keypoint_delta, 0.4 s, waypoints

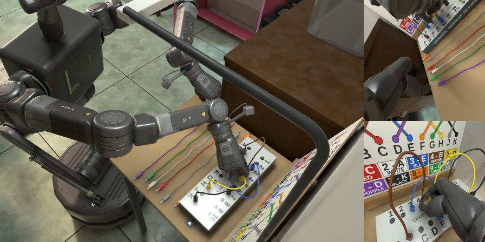R 203 821 450, 52 85 -2, -4 0 -100, 0, tips 14 36 124, 16 58 126, 7 45 63, -10 43 55, -22 42 51. L 97 801 712, 17 97 20, -76 0 65, 8, tips 15 -31 124, 16 -64 126, 6 -44 74, -10 -40 66, -22 -39 60. Base. Camera 900, 0 79 62, 100 0 0

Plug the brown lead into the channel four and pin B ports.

R500502500500500505500500496t503521492i504479492m500500500r500500500l500500500 L500500500497500503504500497t500500500i500501500m500500500r500500500l500500500 B500500500
